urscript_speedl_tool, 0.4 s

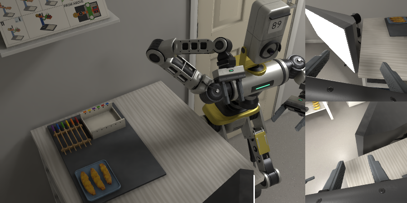R 269 893 1101, 17 72 -67, -94 -8 -32, 50. L 483 1020 1102, -71 39 -59, -50 32 81, 110. Base. Camera 1258, -3 63 78, 100 4 0

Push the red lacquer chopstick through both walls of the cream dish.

speedl(in_tool([0.000, 0.000, 0.000, 0.00, 0.00, 0.00]), a=5) # right
rq_move(140) # right
speedl(in_tool([0.000, 0.000, 0.000, 0.00, 0.00, 0.00]), a=5) # left
rq_move(0) # left
set_base([-0.001, -0.001, -0.541])
